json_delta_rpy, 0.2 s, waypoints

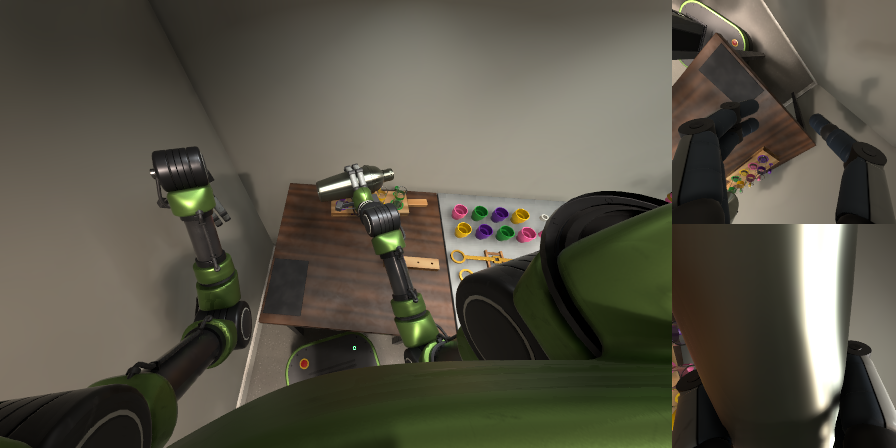R 593 -202 290, 100 4 0, 0 0 100, 35, tips 0 -36 143, 12 16 143, -12 17 143. L 536 198 322, 0 0 -100, 90 43 1, 56, tips 0 37 146, 12 -35 146, -12 -35 146. Base. Head -15 60. Camera 98 -21 885, 48 -13 -87, -27 -96 0

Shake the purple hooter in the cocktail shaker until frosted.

{"right": {"position": {"x": -1.7, "y": 25.2, "z": 1.3}, "rotation": {"roll": 0.1, "pitch": 0.5, "yaw": 2.5}, "grip": 0.16, "thumb": {"thumb_x": 0.0, "thumb_y": 35.6, "thumb_z": -11.0}, "index": {"index_x": 0.0, "index_y": -25.3, "index_z": -10.7}, "middle": {"middle_x": 0.0, "middle_y": -28.2, "middle_z": -12.5}}, "left": {"position": {"x": 0.0, "y": 3.3, "z": -0.6}, "rotation": {"roll": -0.2, "pitch": 0.0, "yaw": 0.0}, "thumb": {"thumb_x": 0.0, "thumb_y": 0.7, "thumb_z": 0.3}, "index": {"index_x": 0.0, "index_y": -1.6, "index_z": 0.4}, "middle": {"middle_x": 0.0, "middle_y": -1.6, "middle_z": 0.4}}, "base": {"forward": 0.1, "left": 0.3, "turn_left": 0.0}}
